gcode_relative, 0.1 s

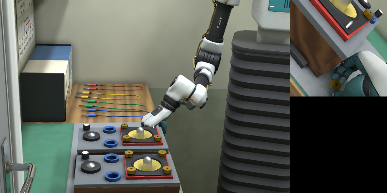R 371 -379 20, 0 0 -100, 62 -78 0, 13, tips 15 31 124, 24 60 126, 5 59 125, -10 40 59, -21 40 53. Base. Camera 1743 -95 697, -92 -21 -34, -24 97 4

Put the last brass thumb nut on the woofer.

G91 G1 X0.1 Y0.0 Z11.0 A0.0 B0.0 C0.0 S0.1
